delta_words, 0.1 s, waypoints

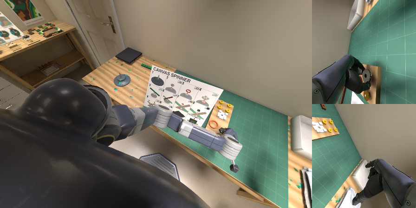R 613 404 57, 38 91 -17, 41 0 91, 72, tips 15 -12 123, 15 105 124, 6 44 75, -10 40 66, -21 39 60. L 384 632 171, -8 91 42, -98 0 -19, 23, tips 14 -19 124, 15 -72 125, 6 -44 71, -10 -40 63, -21 -39 57. Base. Head 34 57. Camera 677, 0 84 54, 100 0 0

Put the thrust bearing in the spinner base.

R right 0 open 1t500500500i501500501m500500500r500499500l500500500 L left 7 up 63 away 3 tipaway 0 close 15t501490498i501510498m500500496r500500496l501499497 B500499500 E499499
